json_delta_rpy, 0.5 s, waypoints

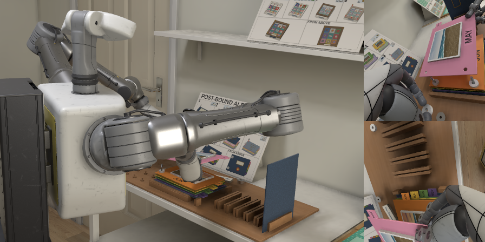R 468 194 146, 50 86 -11, 9 -18 -98, 0, tips 18 46 134, 25 58 135, 5 57 135, -12 53 130. L 440 473 139, 0 0 -100, -88 48 0, 4, tips 17 -36 122, 18 -66 124, 7 -47 73, -11 -44 65. Base. Camera -233 -1168 697, 41 87 -26, 91 -42 3

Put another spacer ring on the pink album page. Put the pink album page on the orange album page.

{"right": {"position": {"x": -2.7, "y": -1.0, "z": -20.0}, "rotation": {"roll": 3.3, "pitch": 1.1, "yaw": 0.5}, "thumb": {"thumb_x": 2.0, "thumb_y": 37.1, "thumb_z": -21.0}, "index": {"index_x": -4.3, "index_y": -22.6, "index_z": -11.2}, "middle": {"middle_x": 0.0, "middle_y": -10.9, "middle_z": -7.0}, "ring": {"ring_x": 0.0, "ring_y": -1.0, "ring_z": 0.0}}, "left": {"position": {"x": -1.0, "y": 1.0, "z": -0.4}, "rotation": {"roll": 0.2, "pitch": -0.2, "yaw": 0.1}, "grip": 0.00, "thumb": {"thumb_x": 0.0, "thumb_y": -3.0, "thumb_z": -1.0}, "index": {"index_x": 0.3, "index_y": 3.0, "index_z": -1.2}, "middle": {"middle_x": 0.0, "middle_y": -0.2, "middle_z": -0.5}, "ring": {"ring_x": 0.0, "ring_y": -0.9, "ring_z": -0.8}}, "base": {"forward": -0.1, "left": 0.0, "turn_left": 0.0}}
